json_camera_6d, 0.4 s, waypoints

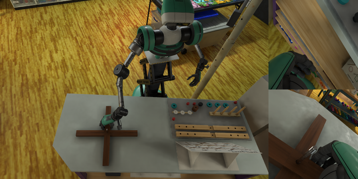R -198 283 1283, -7 63 77, -99 1 -10, 34, tips 15 21 124, 21 70 126, 4 71 125, -12 70 122, -27 69 109. L 515 -67 1610, -86 51 5, -49 -80 -34, 56, tips 15 -11 124, 21 -82 125, 4 -83 125, -12 -82 121, -28 -85 109. Base. Camera 2077, 8 -59 -80
{"right": {"position": [-0.198, 0.283, 1.283], "rotation": [0.072, 0.773, -0.630, -0.995, 0.009, -0.103], "gripper": 0.034, "thumb": [0.015, 0.021, 0.124], "index": [0.021, 0.070, 0.126], "middle": [0.004, 0.071, 0.125], "ring": [-0.012, 0.070, 0.122], "little": [-0.027, 0.069, 0.109]}, "left": {"position": [0.515, -0.067, 1.610], "rotation": [0.131, 0.320, -0.938, -0.494, -0.800, -0.342], "gripper": 0.056, "thumb": [0.015, -0.011, 0.124], "index": [0.021, -0.082, 0.125], "middle": [0.004, -0.083, 0.125], "ring": [-0.012, -0.082, 0.121], "little": [-0.028, -0.085, 0.109]}, "base": [0.000, 0.000, 0.000]}

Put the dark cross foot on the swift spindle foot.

{"right": {"position": [-0.197, 0.282, 1.282], "rotation": [0.073, 0.771, -0.633, -0.995, 0.009, -0.104], "gripper": 0.040, "thumb": [0.015, 0.018, 0.125], "index": [0.021, 0.074, 0.126], "middle": [0.004, 0.073, 0.126], "ring": [-0.012, 0.074, 0.122], "little": [-0.027, 0.073, 0.109]}, "left": {"position": [0.515, -0.067, 1.610], "rotation": [0.130, 0.320, -0.939, -0.495, -0.799, -0.341], "gripper": 0.056, "thumb": [0.015, -0.012, 0.124], "index": [0.021, -0.083, 0.125], "middle": [0.004, -0.082, 0.125], "ring": [-0.012, -0.082, 0.121], "little": [-0.028, -0.085, 0.109]}, "base": [0.000, 0.000, 0.000]}
